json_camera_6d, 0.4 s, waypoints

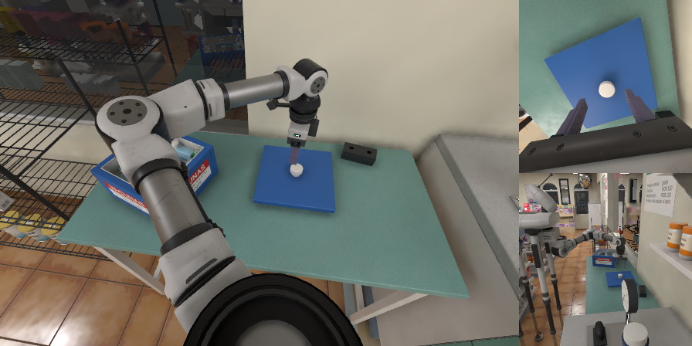R 108 -64 669, 0 64 76, 28 -73 62, 68. Base. Head 8 50. Camera 600, 0 -64 -77
{"arm": {"position": [0.108, -0.064, 0.669], "rotation": [-0.959, -0.216, 0.184, 0.284, -0.733, 0.618], "gripper": 0.068}, "base": [0.000, 0.000, 0.000], "head": [0.138, 0.874]}

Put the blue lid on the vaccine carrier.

{"arm": {"position": [0.118, -0.039, 0.700], "rotation": [-0.968, -0.189, 0.164, 0.250, -0.741, 0.624], "gripper": 0.068}, "base": [0.000, 0.000, 0.000], "head": [0.137, 0.874]}
